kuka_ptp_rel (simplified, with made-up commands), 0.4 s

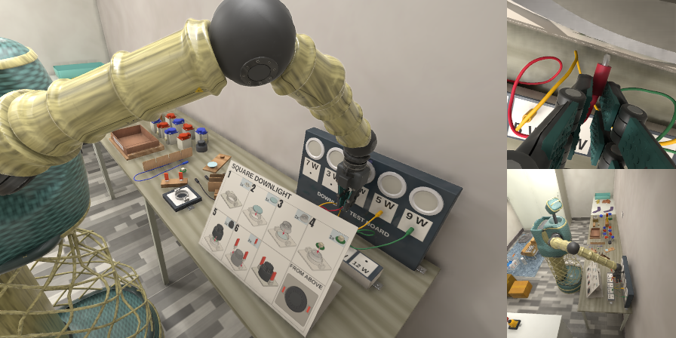R joints 126 38 17 81 -46 -46 5, 857 -491 147, 12 2 -99, 9 -100 0, 11. Torso joints 681. Base. Camera 203 -853 685, 51 68 -53, 81 -58 4

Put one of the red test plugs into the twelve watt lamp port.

PTP_REL {A1 -1.14, A2 -0.53, A3 0.82, A4 -1.97, A5 0.77, A6 -0.84, A7 -0.80}
GRIP(0.4)
